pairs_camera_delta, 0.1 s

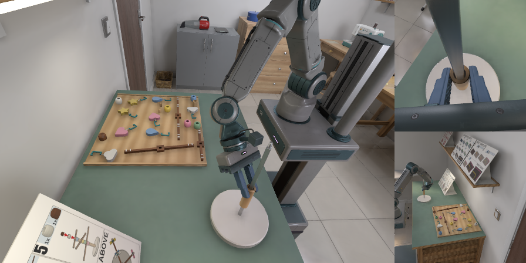R 140 157 526, 32 94 8, -80 32 -50, 24. Base. Camera 597, 8 -76 -64

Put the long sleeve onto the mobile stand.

position x=-5 y=+32 z=+26 rotation rx=+0.0 ry=+0.0 rz=+0.1 grip=-24 | base forward=+0 left=+0 turn_left=+0.0
